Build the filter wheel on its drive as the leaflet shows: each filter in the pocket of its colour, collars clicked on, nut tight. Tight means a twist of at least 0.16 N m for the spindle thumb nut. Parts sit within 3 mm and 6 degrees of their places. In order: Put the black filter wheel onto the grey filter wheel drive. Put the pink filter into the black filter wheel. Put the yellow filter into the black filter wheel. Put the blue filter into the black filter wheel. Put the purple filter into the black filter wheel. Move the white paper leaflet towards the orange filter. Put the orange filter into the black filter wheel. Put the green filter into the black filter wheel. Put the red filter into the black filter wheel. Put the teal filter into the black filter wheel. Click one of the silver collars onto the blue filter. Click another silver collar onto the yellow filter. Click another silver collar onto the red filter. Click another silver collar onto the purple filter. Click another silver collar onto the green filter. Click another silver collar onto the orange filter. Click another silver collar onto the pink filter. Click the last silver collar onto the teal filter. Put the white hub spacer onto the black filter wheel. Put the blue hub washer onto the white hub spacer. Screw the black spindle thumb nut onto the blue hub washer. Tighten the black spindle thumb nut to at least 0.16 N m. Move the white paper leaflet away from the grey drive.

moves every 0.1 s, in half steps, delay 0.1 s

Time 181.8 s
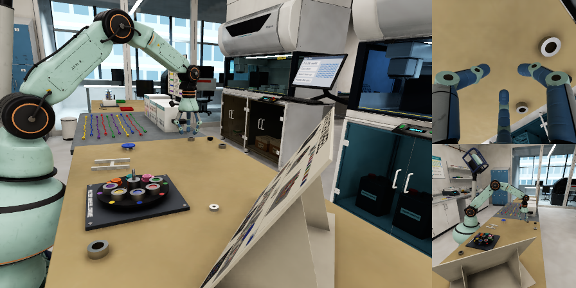C516 R472566532499600499583501556049t500467646i528516647m472516646e416470474

R505504582501502498500
R504502562
R503502540
R503502518
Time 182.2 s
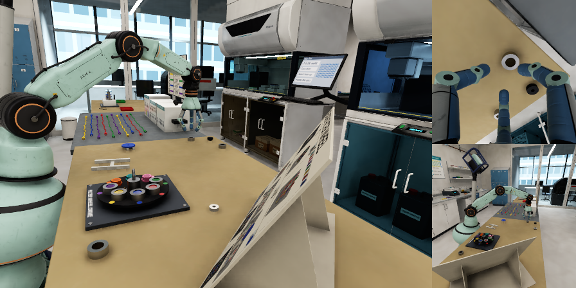C516 R473567550500600499584500554049t500467646i528516647m472516646e419483485

hold
R500500500
hold
hold
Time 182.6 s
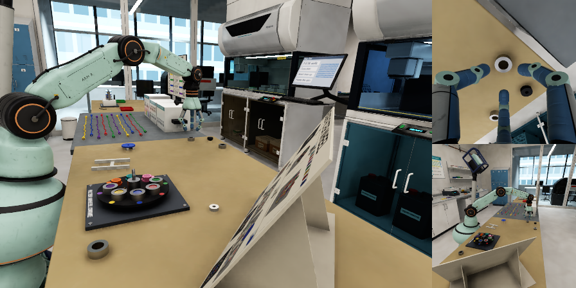C516 R474567552500600500584500554049t500467646i528516647m472516646e420485487

hold
R500514500
R500532500
R500544500
